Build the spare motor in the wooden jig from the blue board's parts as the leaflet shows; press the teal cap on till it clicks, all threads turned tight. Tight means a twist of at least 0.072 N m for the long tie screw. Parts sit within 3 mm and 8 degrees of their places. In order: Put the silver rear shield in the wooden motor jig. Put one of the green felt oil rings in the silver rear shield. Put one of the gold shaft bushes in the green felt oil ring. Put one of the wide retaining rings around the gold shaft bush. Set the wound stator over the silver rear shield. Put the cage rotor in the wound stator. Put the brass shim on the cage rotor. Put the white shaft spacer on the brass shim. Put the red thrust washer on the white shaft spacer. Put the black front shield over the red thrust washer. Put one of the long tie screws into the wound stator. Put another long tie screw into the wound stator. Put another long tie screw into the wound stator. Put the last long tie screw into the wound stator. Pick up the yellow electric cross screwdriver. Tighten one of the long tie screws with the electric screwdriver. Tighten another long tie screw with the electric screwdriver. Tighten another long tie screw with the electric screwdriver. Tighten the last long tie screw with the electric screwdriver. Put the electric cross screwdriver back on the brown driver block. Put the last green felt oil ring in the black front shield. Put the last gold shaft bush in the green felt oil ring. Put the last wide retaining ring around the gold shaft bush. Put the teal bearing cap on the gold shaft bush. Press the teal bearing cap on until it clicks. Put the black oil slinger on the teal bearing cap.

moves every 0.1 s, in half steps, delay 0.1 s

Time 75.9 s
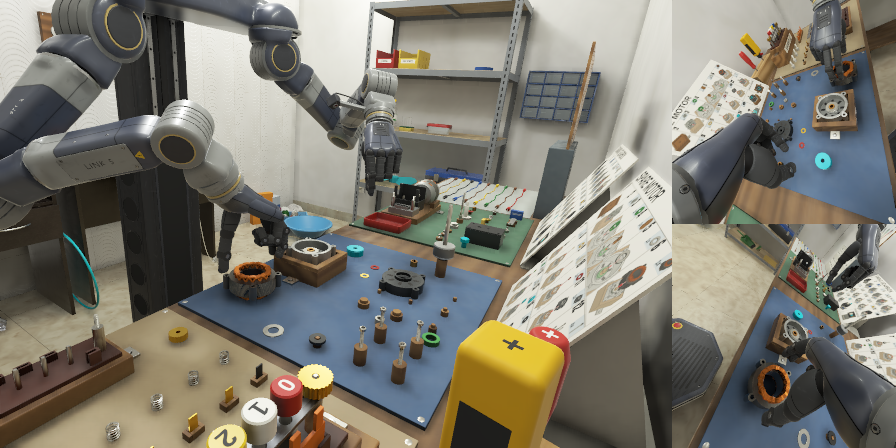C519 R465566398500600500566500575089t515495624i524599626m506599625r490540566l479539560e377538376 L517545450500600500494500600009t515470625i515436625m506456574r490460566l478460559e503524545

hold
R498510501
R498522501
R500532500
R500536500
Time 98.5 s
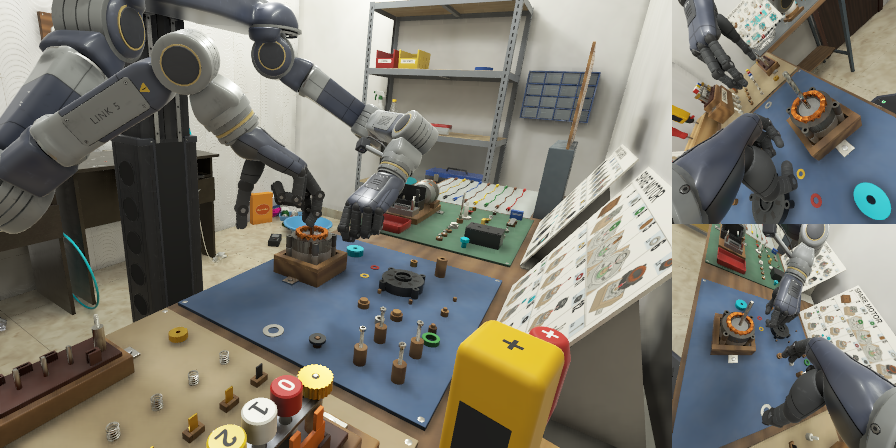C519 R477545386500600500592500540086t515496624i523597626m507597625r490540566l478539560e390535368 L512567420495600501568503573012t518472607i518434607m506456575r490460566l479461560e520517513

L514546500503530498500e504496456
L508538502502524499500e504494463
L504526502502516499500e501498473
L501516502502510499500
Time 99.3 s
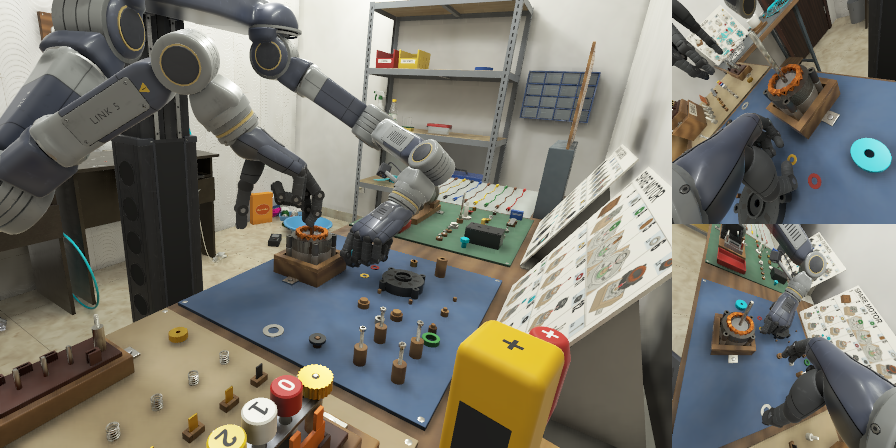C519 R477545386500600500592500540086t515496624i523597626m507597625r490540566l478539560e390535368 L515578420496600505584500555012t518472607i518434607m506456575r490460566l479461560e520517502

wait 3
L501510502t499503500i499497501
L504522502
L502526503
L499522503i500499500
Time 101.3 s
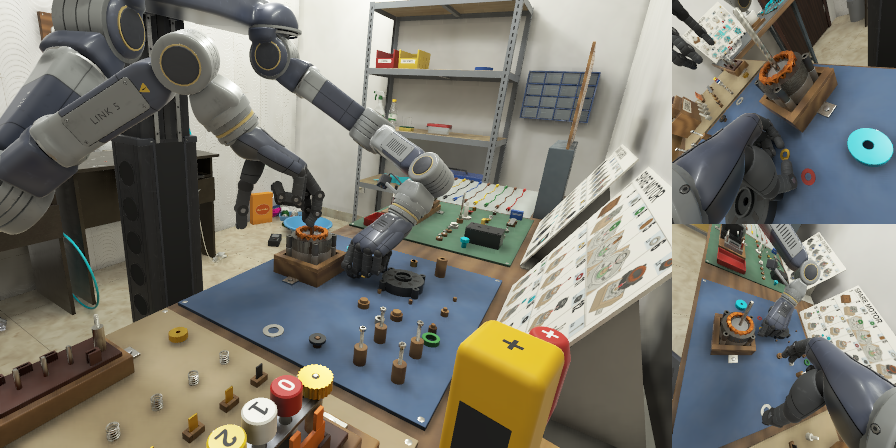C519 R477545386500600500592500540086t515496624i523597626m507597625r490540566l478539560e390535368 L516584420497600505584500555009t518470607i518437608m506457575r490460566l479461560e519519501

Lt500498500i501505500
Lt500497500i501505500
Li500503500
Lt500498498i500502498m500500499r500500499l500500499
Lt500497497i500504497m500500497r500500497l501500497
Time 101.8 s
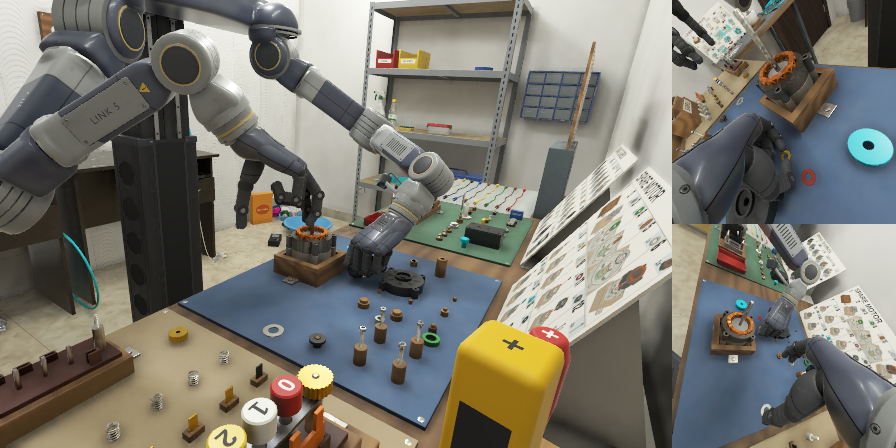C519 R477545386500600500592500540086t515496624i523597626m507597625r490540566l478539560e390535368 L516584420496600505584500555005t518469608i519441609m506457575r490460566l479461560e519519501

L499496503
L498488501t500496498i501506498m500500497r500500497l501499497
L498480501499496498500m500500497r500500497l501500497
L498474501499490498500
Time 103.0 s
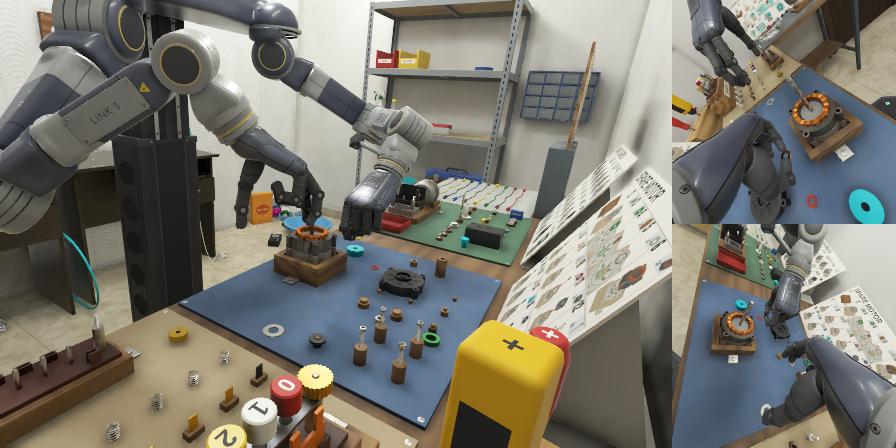C519 R477545386500600500592500540086t515496624i523597626m507597625r490540566l478539560e390535368 L509563421496600503557500582005t517468607i518441609m507456565r490459558l479460553e521515515

L459446504498464501500
L456448506501464502500
L456450506501464502500
L455454505500464500500
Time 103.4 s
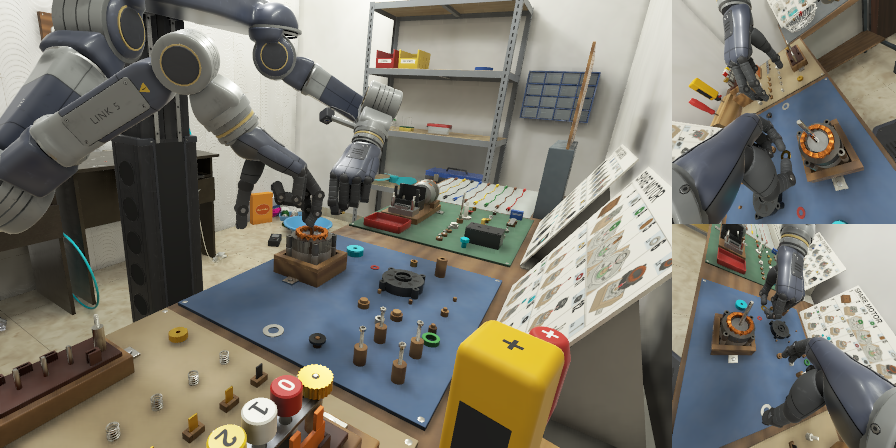C519 R477545386500600500592500540086t515496624i523597626m507597625r490540566l478539560e390535368 L500551422495600501533500594005t517468607i518441609m507455564r490459558l478459552e521513521

L455462505500468500500
L459470504500474500500
L471482503500480500500
L481496504501488502500
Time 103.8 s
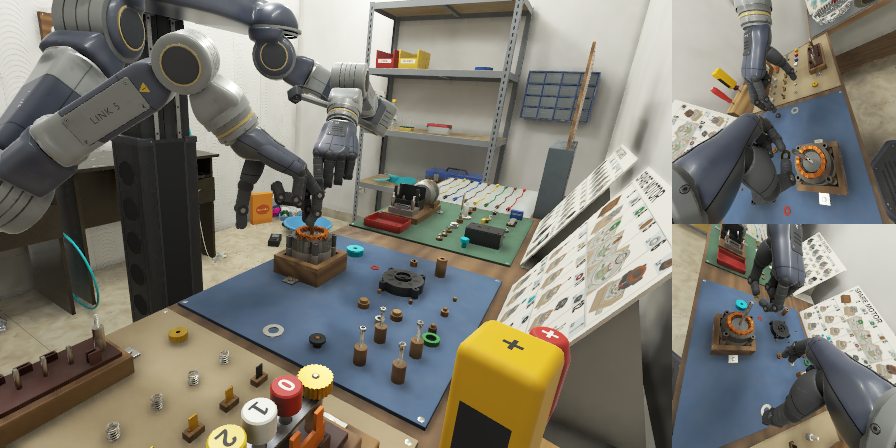C519 R477545386500600500592500540086t515496624i523597626m507597625r490540566l478539560e390535368 L491543422495600500510500600005t517468607i518441609m507455564r490459558l478459552e522511520

L490504502501494502500
hold
hold
hold
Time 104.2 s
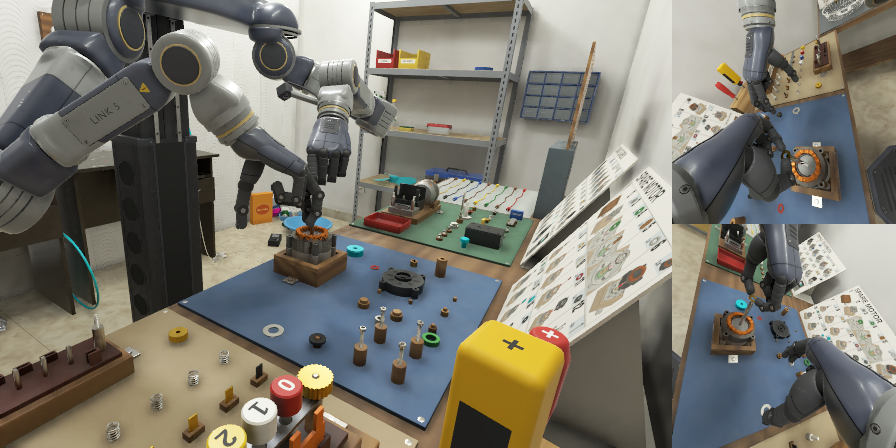C519 R477545386500600500592500540086t515496624i523597626m507597625r490540566l478539560e390535368 L489543423494600500504500600005t517468607i518441609m507455564r490459558l478459552e522511519

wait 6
L497502499
L496504498e503496498
L497504499
L498504501
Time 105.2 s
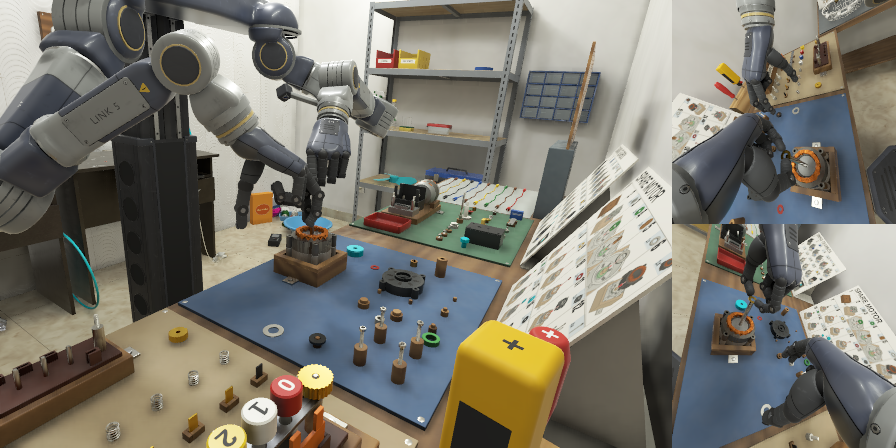C519 R477545386500600500592500540086t515496624i523597626m507597625r490540566l478539560e390535368 L489543422494600500504500600005t517468607i518441609m507455564r490459558l478459552e523511518

L497504502
L497506502
L498506501
L498506501
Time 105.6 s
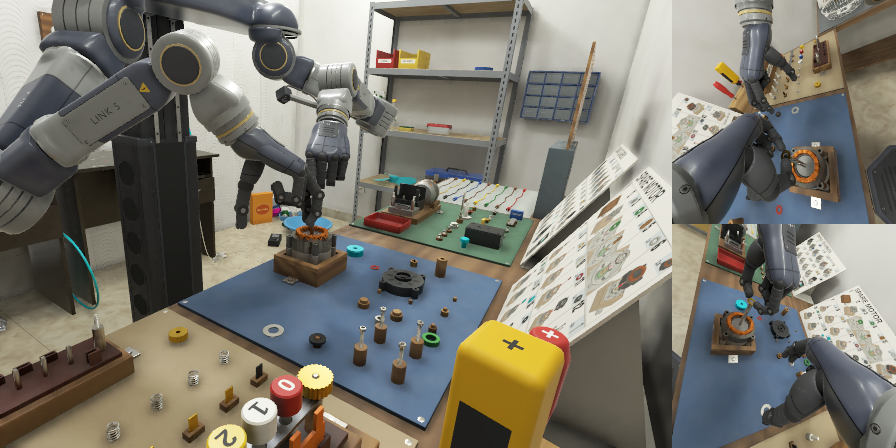C519 R477545386500600500592500540086t515496624i523597626m507597625r490540566l478539560e390535368 L488544422494600500504500600005t517468607i518441609m507455564r490459558l478459552e522511519

hold
hold
hold
hold
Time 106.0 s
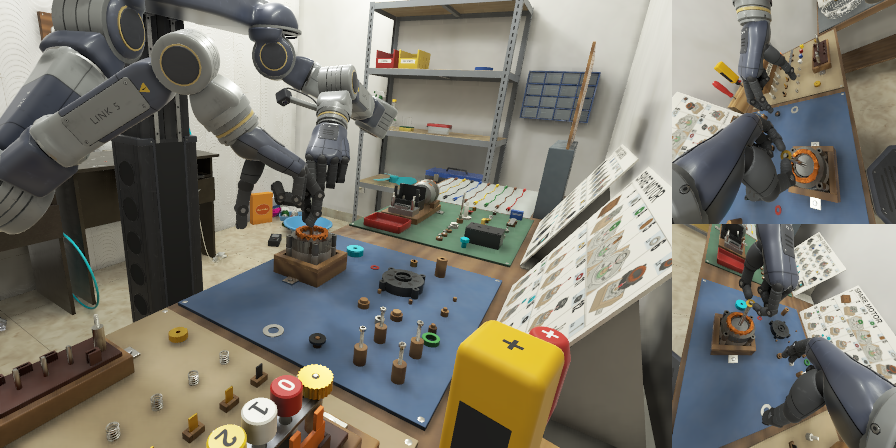C519 R477545386500600500592500540086t515496624i523597626m507597625r490540566l478539560e390535368 L488545422494600500504500600005t517468607i518441608m507455564r490459558l478459552e522512519

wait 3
L499512503
L499528503
L498538501
L498542501
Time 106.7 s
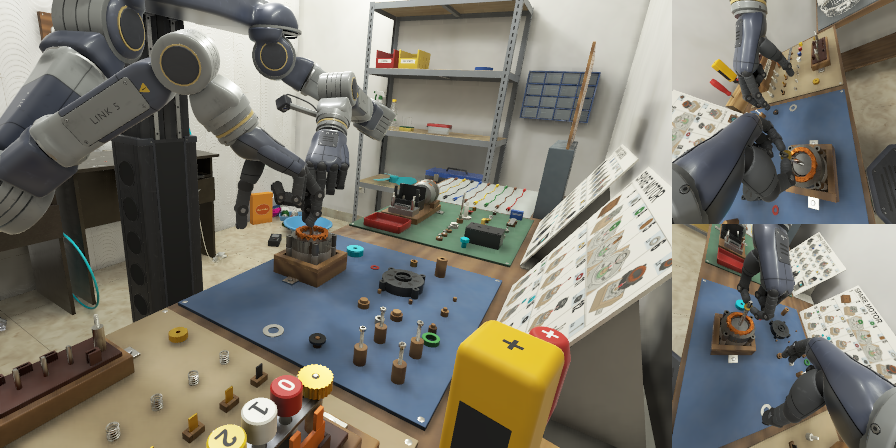C519 R477545386500600500592500540086t515496624i523597626m507597625r490540566l478539560e390535368 L489549422494600500504500600005t517468607i518441608m507455564r490459558l478459552e521513520

L498546501
L498546501e487518509
L498536501e490512507
L498526501e493510505
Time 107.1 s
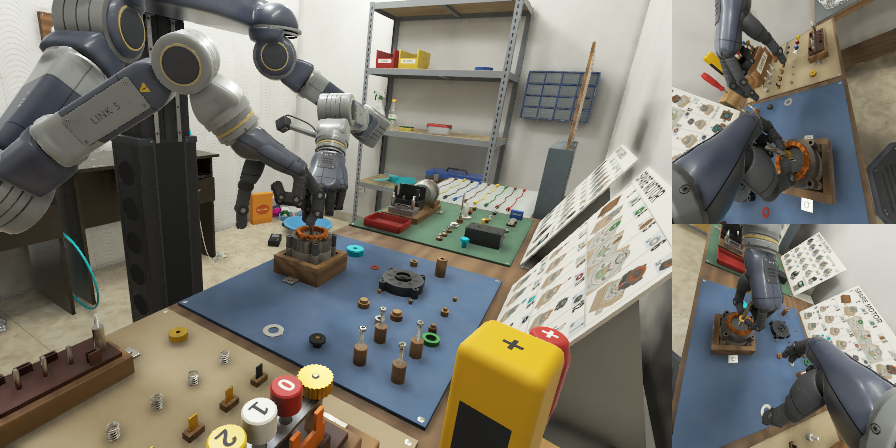C519 R477545386500600500592500540086t515496624i523597626m507597625r490540566l478539560e390535368 L489559422494600500504500600005t517468607i518441608m507455564r490459558l478459552e518518521

L497514502e497506502
L497504502
hold
hold
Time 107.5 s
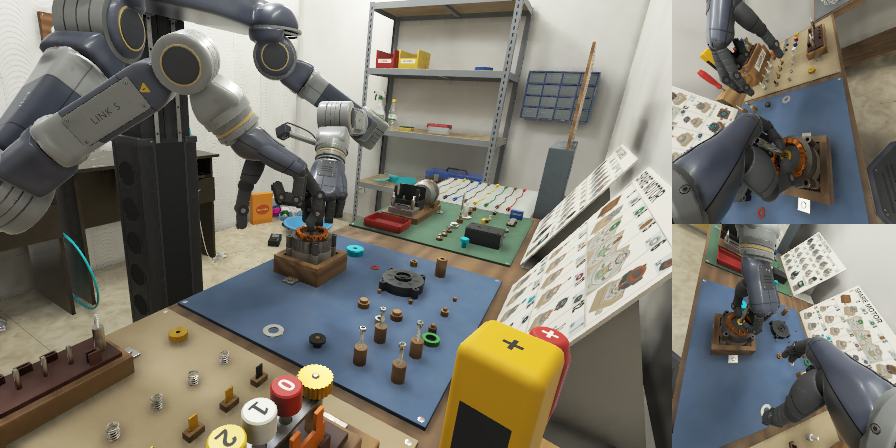C519 R477545386500600500592500540086t515496624i523597626m507597625r490540566l478539560e390535368 L489562422494600500504500600005t517468607i518441608m507455564r490459558l478459552e517519522

Lt500498499i501503499
Lt500500499i500501500
Lt500502500i500498500
Lt500504501i499497500
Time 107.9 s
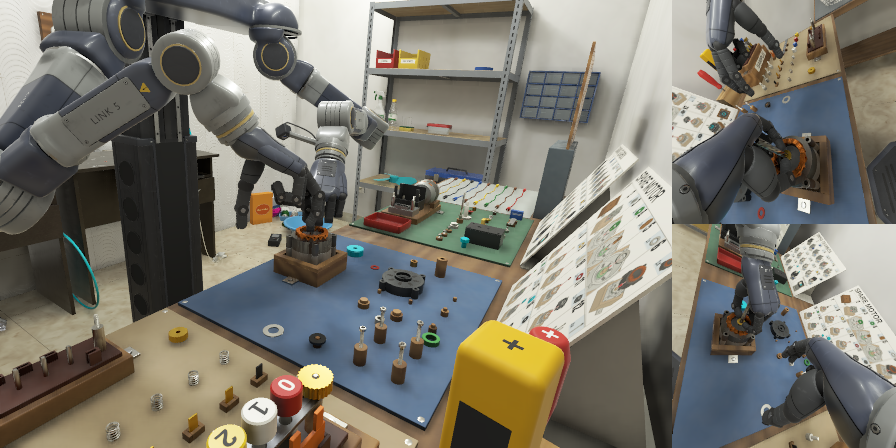C519 R477545386500600500592500540086t515496624i523597626m507597625r490540566l478539560e390535368 L489562422494600500504500600005t517468607i518441609m507455564r490459558l478459552e517519522

Lt500504500i499495499m500500501
Li499495500r500500501l500500501
hold
hold
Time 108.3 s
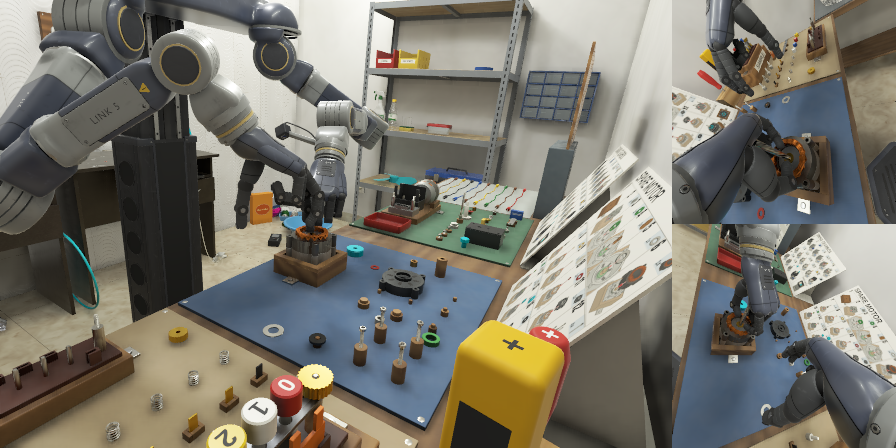C519 R477545386500600500592500540086t515496624i523597626m507597625r490540566l478539560e390535368 L488562422494600500504500600012t517473607i517435608m507455565r490459558l478459553e517519522

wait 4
L498492501
L498478501
L499460503
L499444503
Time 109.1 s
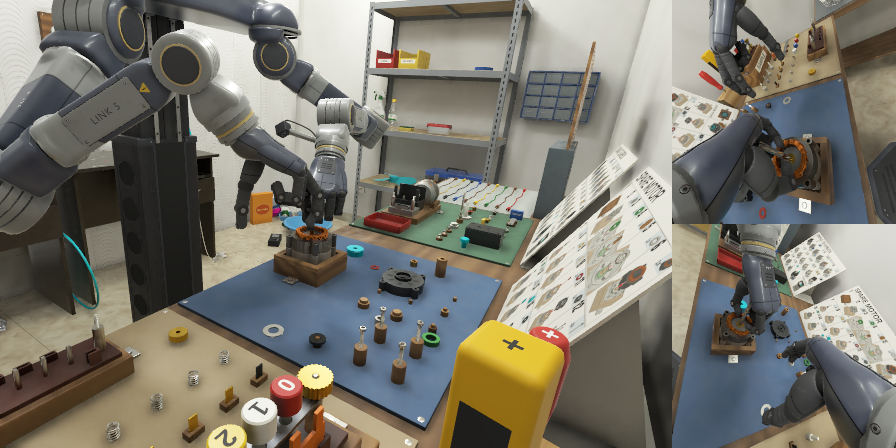C519 R477545386500600500592500540086t515496624i523597626m507597625r490540566l478539560e390535368 L489560422494600500504500600013t517473607i517434608m507455565r490459559l478459553e518519522

L498434501m500501501r500500501
L498432501t500499500m500501505r500501503l500500502
L498440501m500500506r500501505l501502505e520462484
L498452501m500500506e516470489
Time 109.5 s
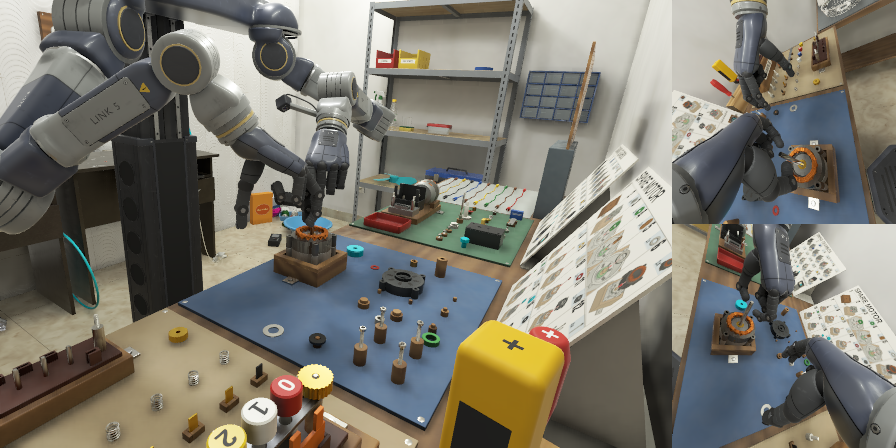C519 R477545386500600500592500540086t515496624i523597626m507597625r490540566l478539560e390535368 L489546422494600500504500600012t517473607i517434608m507456567r490459560l478459554e521513519

L498470501i500500499m500500504r500501503
L498488501500498500500r500500502l500500502
Lr500500502
Lm500500501
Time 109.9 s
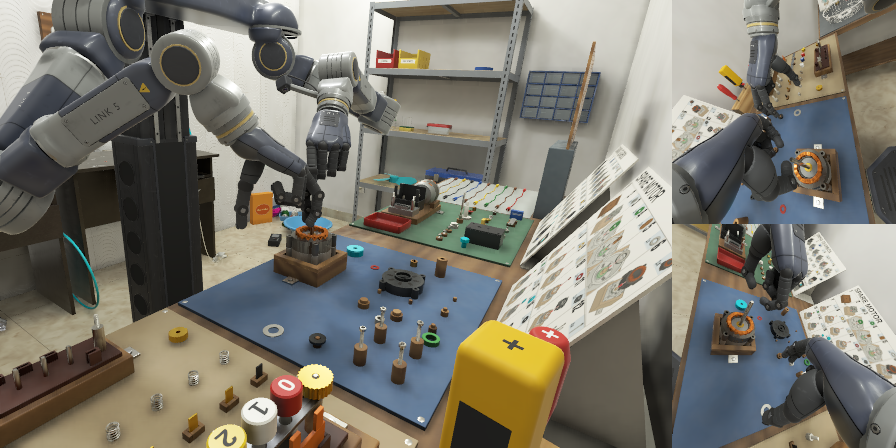C519 R477545386500600500592500540086t515496624i523597626m507597625r490540566l478539560e390535368 L489539422494600500503500600011t517472607i517434608m507456573r490460565l479461558e524509517

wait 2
Lt500501501i499499503
Lt501507509i498491511
Lt501520516i497476516
Lt499533514i499469512
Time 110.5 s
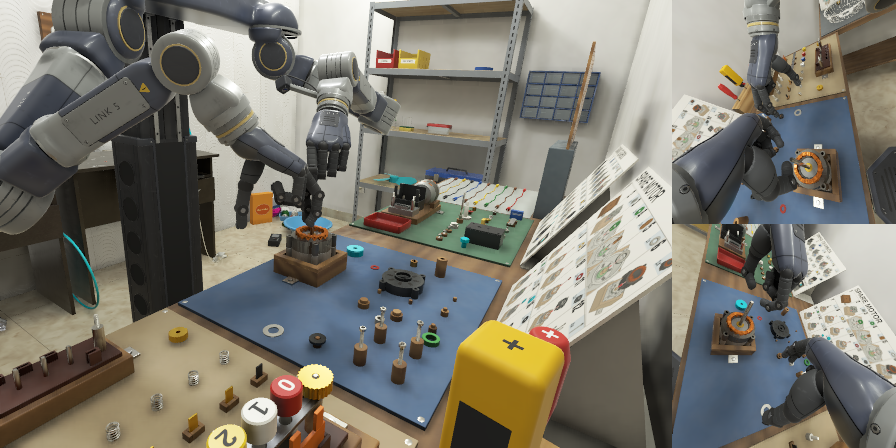C519 R477545386500600500592500540086t515496624i523597626m507597625r490540566l478539560e390535368 L489539422494600500503500600015t517474610i516431613m507456574r490460566l478461559e524509517

Lt499530507i501476505
Lt498518501i501488500
Lt498508499i500494499
hold
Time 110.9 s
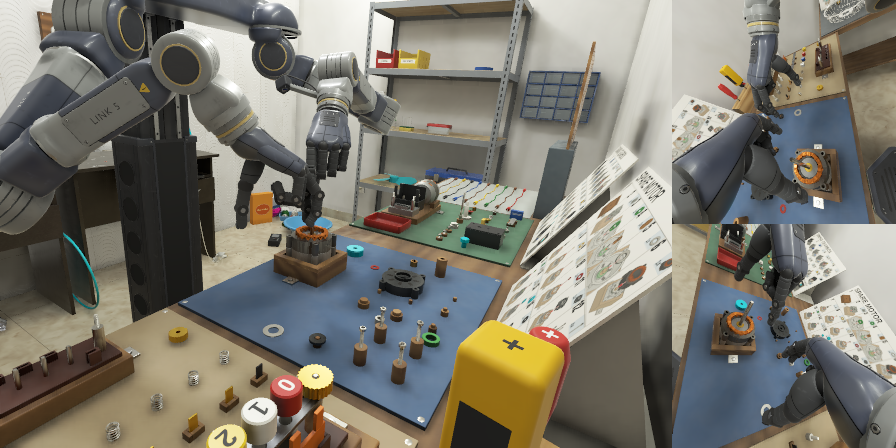C519 R477545386500600500592500540086t515496624i523597626m507597625r490540566l478539560e390535368 L489539422494600500503500600067t517509624i515398625m507456574r490460566l478461559e524509517

hold
R495492503500506500500 Lt500492501i500508501
R490488507500512500500 Lt500484501i500512501
R483488514500518500500 Lt500485501i500511500
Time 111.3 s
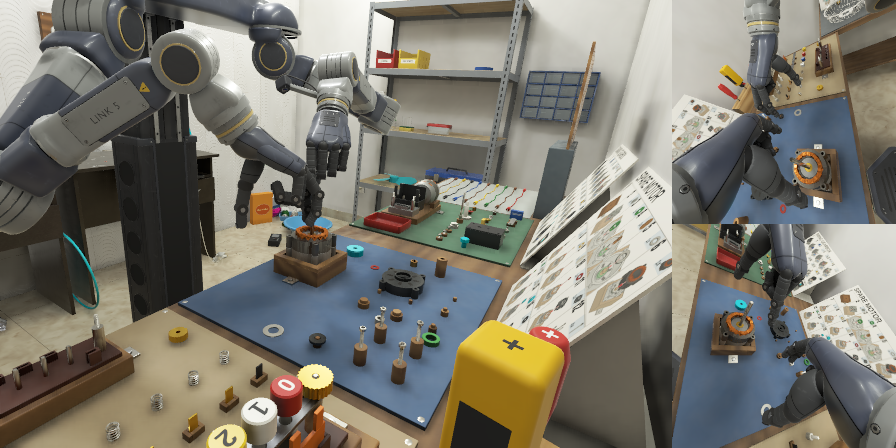C519 R477544386500600500592500538086t515496624i523597626m507597625r490540566l478539560e390535368 L489539422494600500503500600067t515510624i515399625m507456574r490460566l478461559e524509517

R476490522500524500500 Lt500488500i500506499
R468494527500530500500 Lt500487500i500508499
R463500531500534500500 Lt500487500i500511500
R462508533500534500500 Lt500489500i500511500
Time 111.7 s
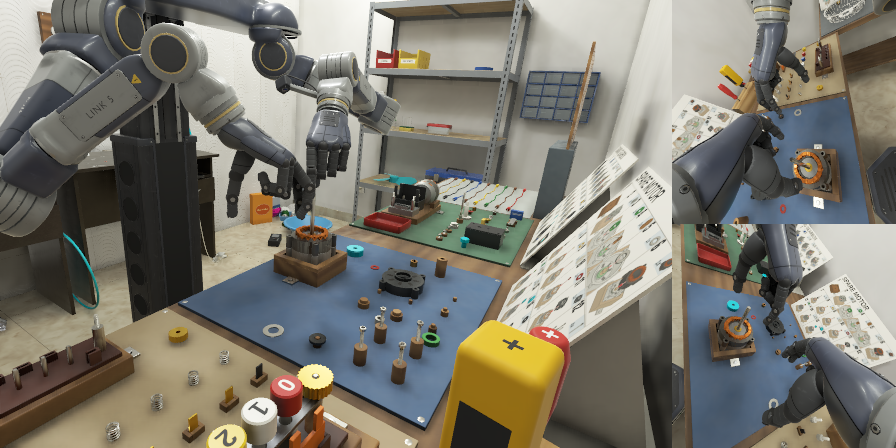C519 R472542390500600500598500521086t515496624i523597626m507597625r490540566l478539560e387539373 L489539422494600500503500600041t515491624i515412626m507456574r490460566l478461559e524509517

R466512531498534501500e478526552 L499496503t500491500i500512500
R473514524498528501500e480520545 L499484503t500492500i500512500
R480516516500522500500e481516543 L502470499500496500500t500496499i500507499r500500499
R488514511500516500500e484510530 L505456489500494500500t500500499i500503500r500499500
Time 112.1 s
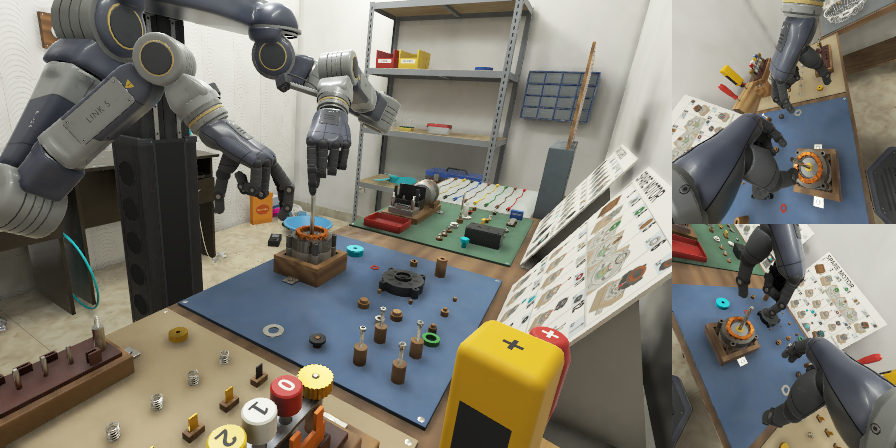C519 R465545396500600500600500497086t515496624i523597626m507597625r490540566l478539560e382545384 L489538422494600500503500600020t515478625i515428626m507456574r490460566l478461559e524508517

R493510505500510500500e493504517 L512448479500492500500t500497499i500505499r500499500
R497506502e497502507 L529464458500490500500t501487497i502514496m500500498r500500498l500500498
Re501500502 L544488438498490501500t500500501i500501500m499500500r500501500l501500500
L549516430499488503500t501493499i501507499m500500499r500500499l501500499
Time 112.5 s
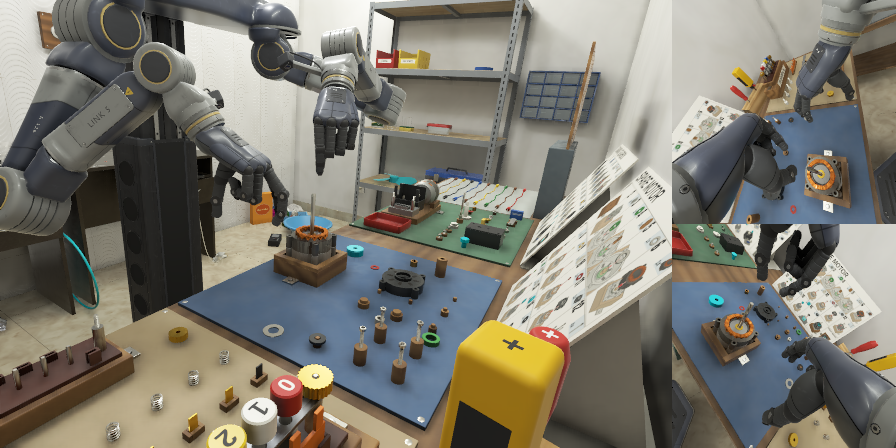C519 R464547397500600500599500488086t515496624i523597626m507597625r490540566l478539560e380546389 L492529417494600500497500600010t515472623i516437624m507456574r490459565l478461559e527502511

L547538431500488500500t500505502i499493502m500500501r500500501l500500501
L546552436500488500500t500503501i499494501r500500501
L544560440498488501500t499505501e490518465
L541566443497488499500e489520466
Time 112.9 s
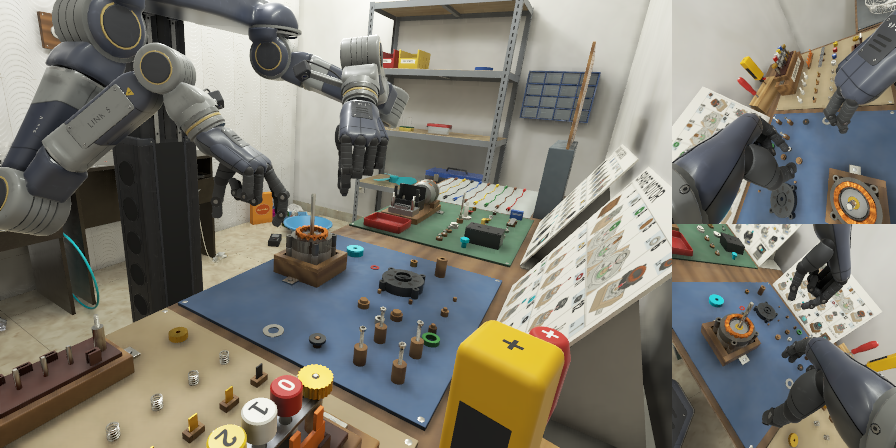C519 R464547397500600500599500489086t515496624i523597626m507597625r490540566l478539560e380546389 L503536402493600500488499599011t516472624i516435625m506456574r490460566l478461559e526504501

L540570445497488499500e485524464
L537574448498488501500e482526464
L535576452499488498500e481526462
L529576458499488498500e479528466
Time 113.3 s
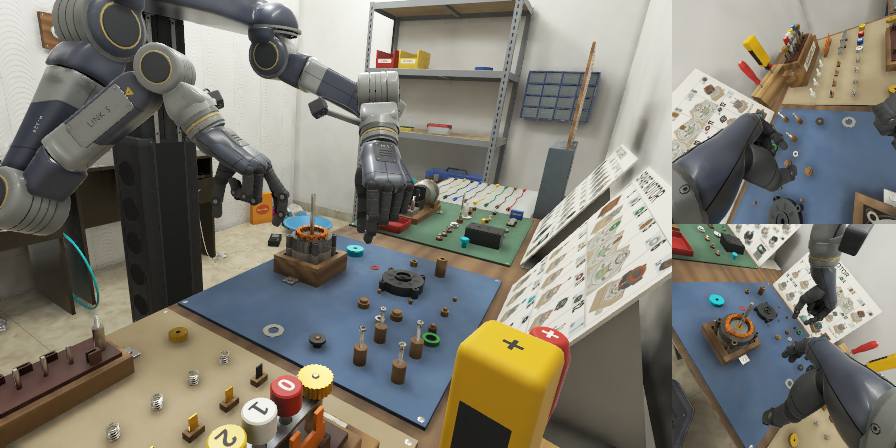C519 R464547397500600500599500489086t515496624i523597626m507597625r490540566l478539560e379546389 L512551389491600499479499598015t515474624i515432625m506456574r490460566l478461559e523508493

L525574466497488499500e478526469
L519566475497490499500e481522476
L513556484499492498500
L507540493
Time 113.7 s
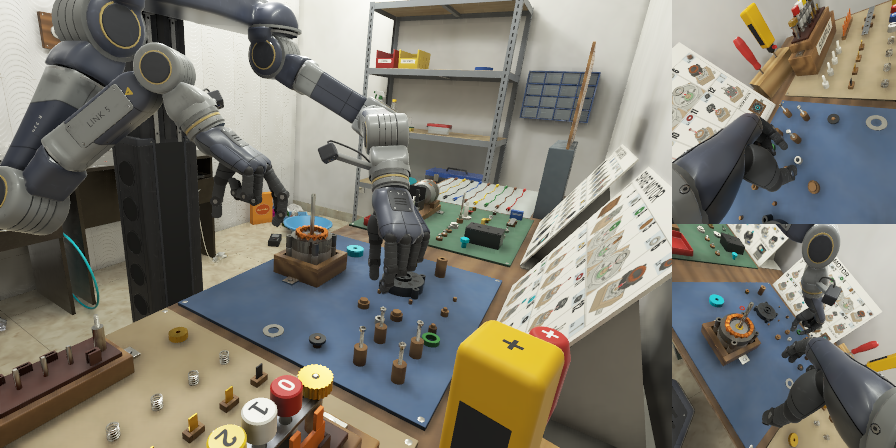C519 R464547397500600500599500489086t515496624i523597626m507597625r490540566l478539560e379546389 L518566381491600498471500596015t515474624i515432625m506456574r490460566l478461559e519513486

L502524499498498501500
L499510503
L499502503
hold
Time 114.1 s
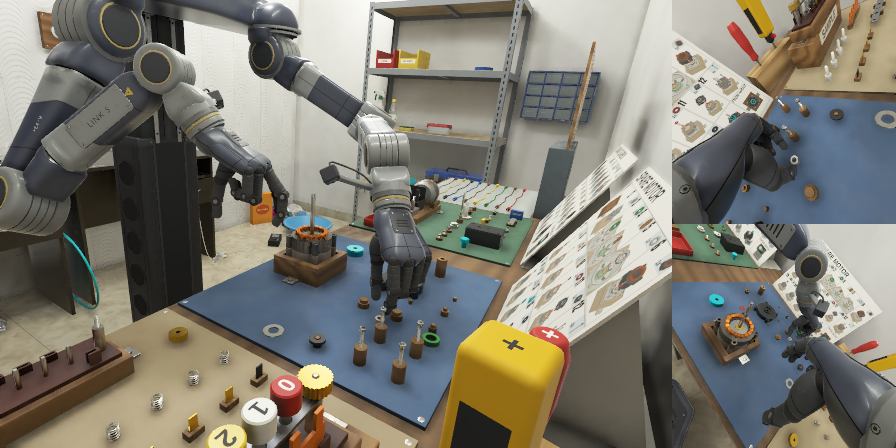C519 R464547397500600500599500489086t515496624i523597626m507597625r490540566l478539560e379546389 L519572380491600497469500595015t515474624i515432625m506456574r490460566l478461559e517516485

hold
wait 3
L498512501
L498526501
L497530502
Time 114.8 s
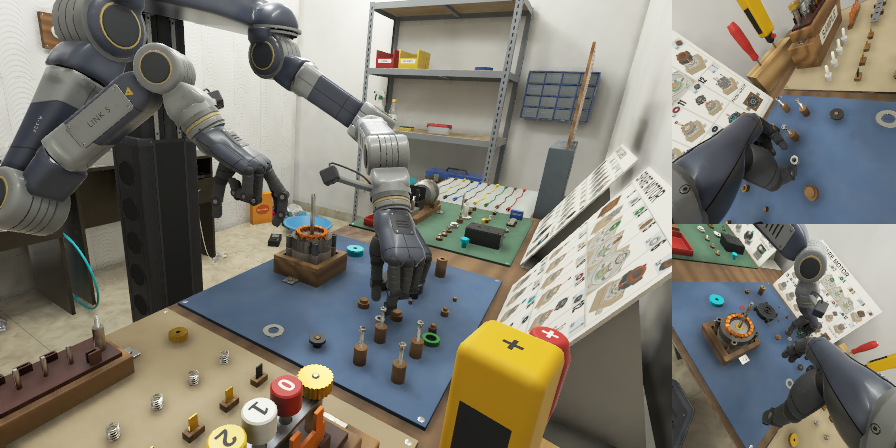C519 R464547397500600500599500489086t515496624i523597626m507597625r490540566l478539560e379546389 L519574380491600497469500595015t515474624i515432625m506456574r490460566l478461559e517516485

L497524502
L498512501
hold
hold
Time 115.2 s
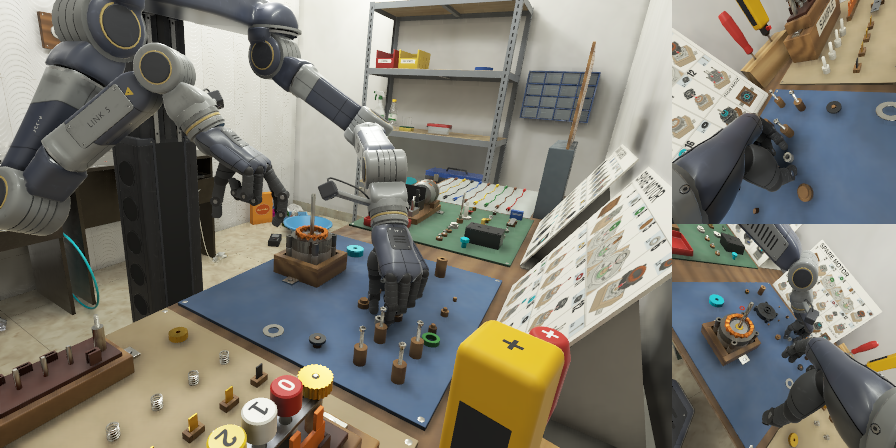C519 R464547397500600500599500489086t515496624i523597626m507597625r490540566l478539560e379546389 L519579379491600497469500595015t515474624i515432625m506456574r490460566l478461559e515518484

hold
Lt500495500i500504500
hold
Lt500495500i500504500
Lt500496500i500504500
Lt500496500i500504500
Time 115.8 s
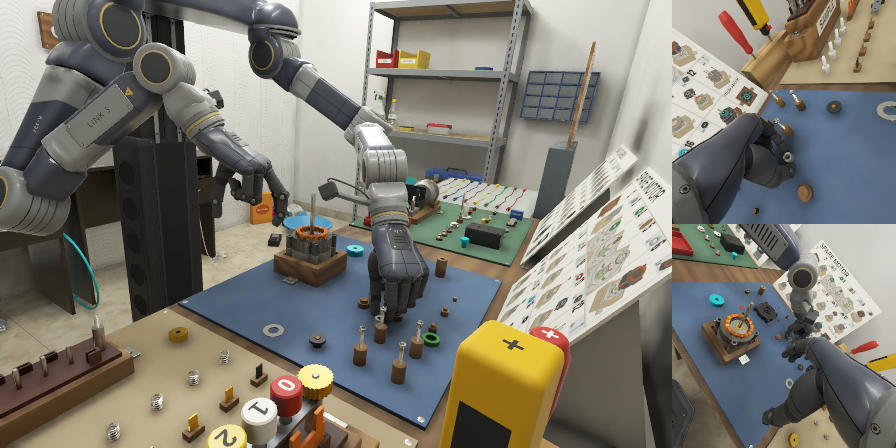C519 R464547397500600500599500489086t515496624i523597626m507597625r490540566l478539560e379546389 L519579379491600497469500595008t515469624i515436625m506456574r490460566l478461559e515518484

Lt500496500i500504500
Lt500496500i501505500
Lt500497499i500503499
Lt500497498i500504498m500500497r500500498l501500498
Lt500494498i501506498r500500497
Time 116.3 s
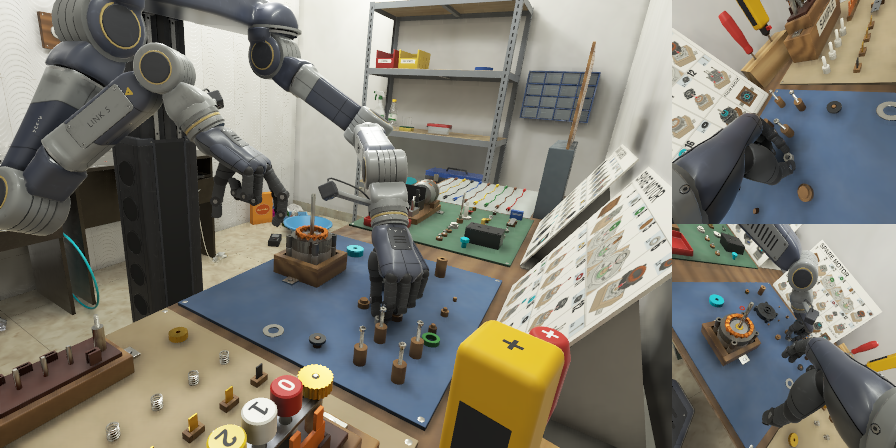C519 R464547397500600500599500489086t515496624i523597626m507597625r490540566l478539560e379546389 L519579379491600497469500595003t515466625i516440626m506456574r490460566l478461559e515518484

L499496503m500500497r500500497l501500497
L499490503m500500497r500500497
L498478504
L496468505t501494499m500500498r500499498l500499499
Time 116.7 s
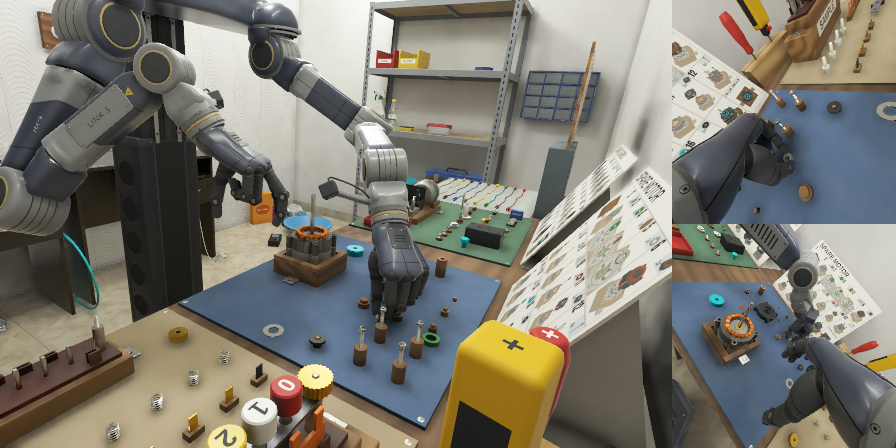C519 R464547397500600500599500489086t515496624i523597626m507597625r490540566l478539560e379546389 L519578380491600497469500595003t515466624i516440625m507456570r490460562l479461556e515518484

L491456511e516482509
L486444522500502500500e520478518
L477434533e521480530
L469428546500504500500
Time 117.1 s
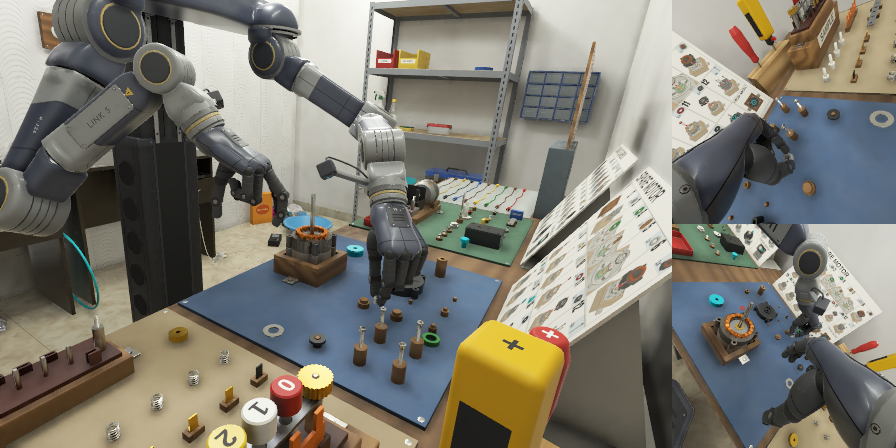C519 R464547397500600500599500489086t515496624i523597626m507597625r490540566l478539560e380546389 L517569382491600497470500595003t515466625i516440625m507456568r490459561l479460555e518515487

L461430556
L459430560502504499500
L456434562
L452438565501504502500e512482542
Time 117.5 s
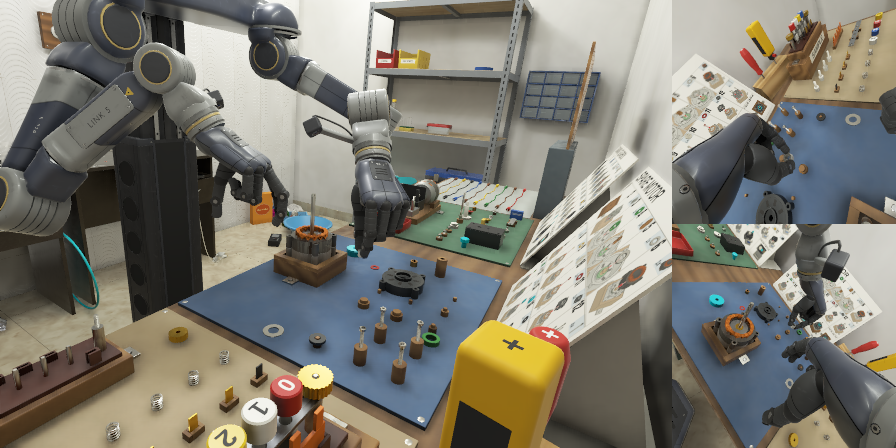C519 R464547397500600500599500489086t515496624i523597626m507597625r490540566l478539560e380546389 L510554393492600497472501596003t515466625i516440625m507456568r490459561l479460555e522512496

L452442567501504502500e512482542
L451448570501504502500e509486540
L451454570501504502500e506490540
L450460569501504502500e503490537
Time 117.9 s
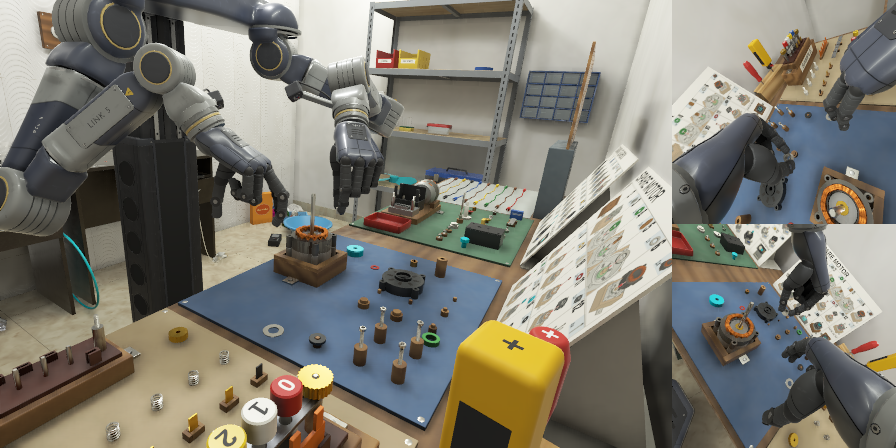C519 R464547397500600500599500489086t515496624i523597626m507597625r490540566l478539560e380546389 L500542407492600497474501597002t515466625i516440625m507456568r490459561l479460555e524509506

L454472564
L462488553502504499500
L472504537
L485514520501502502500
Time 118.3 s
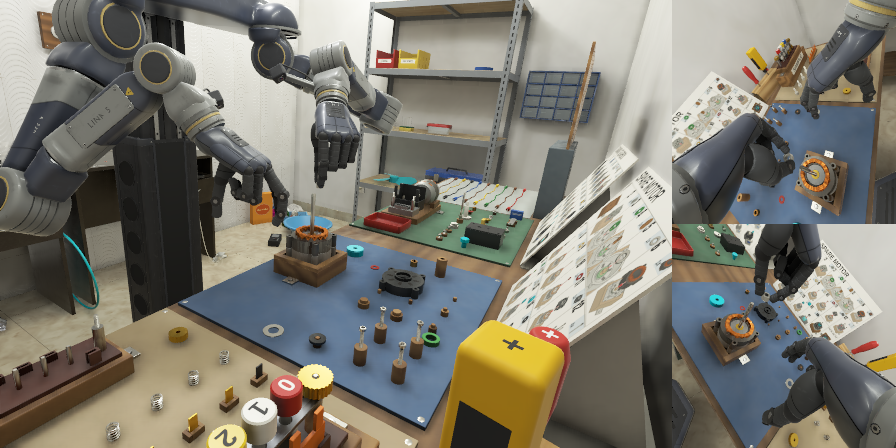C519 R464547397500600500599500489086t515496624i523597626m507597625r490540566l478539560e380546389 L490535421492600497476501597002t515466625i516440625m507456568r490459561l479460555e524508514

L493512507
L497506502
hold
hold
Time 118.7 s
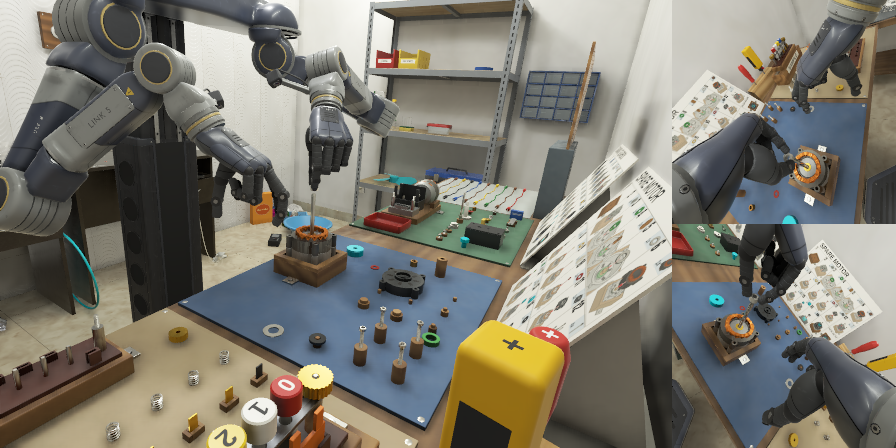C519 R464547397500600500599500489086t515496624i523597626m507597625r490540566l478539560e380546389 L488538423491600498477500597002t515466625i516440625m507456568r490459561l479460555e523510516

hold
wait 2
Lt502494498i500505499
hold
hold
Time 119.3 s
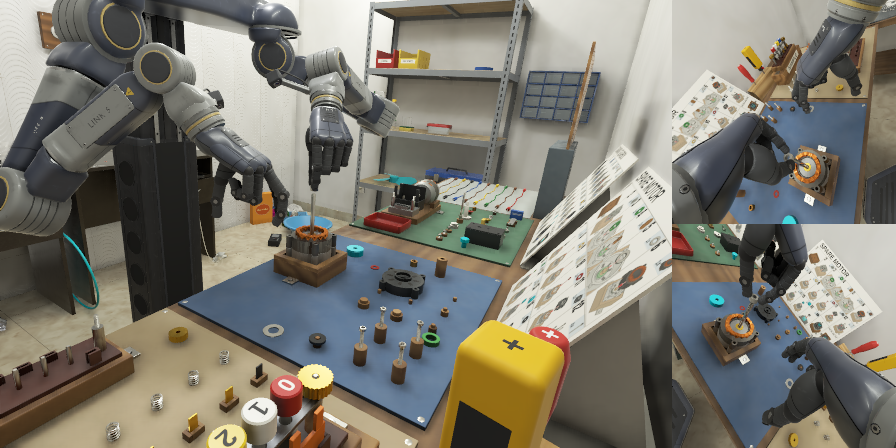C519 R464547397500600500599500489086t515496624i523597626m507597625r490540566l478539560e380546389 L488538423491600498477500597002t516465624i515440626m507456568r490459561l479460555e523510516

L498502501
L499504498
L499504498
L497504499
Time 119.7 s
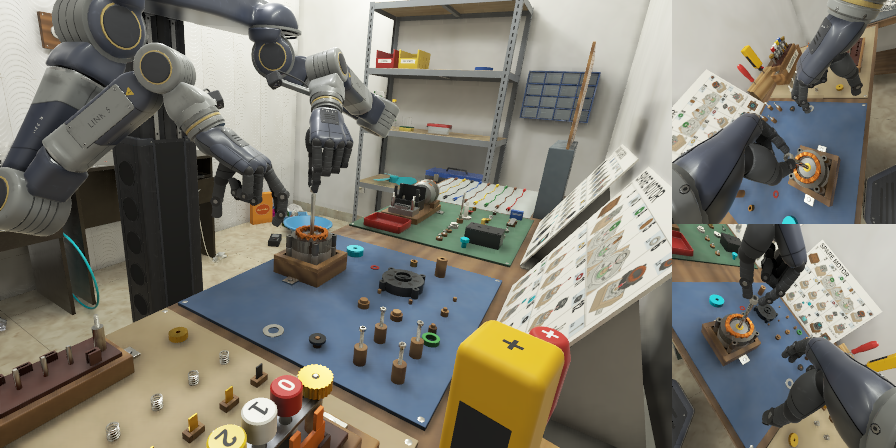C519 R464547397500600500599500489086t515496624i523597626m507597625r490540566l478539560e380546389 L488539423491600498477500597002t516465624i515440626m507456568r490459561l479460555e523511516

L498504501
L498504501t500495499
L498506501
L498506501
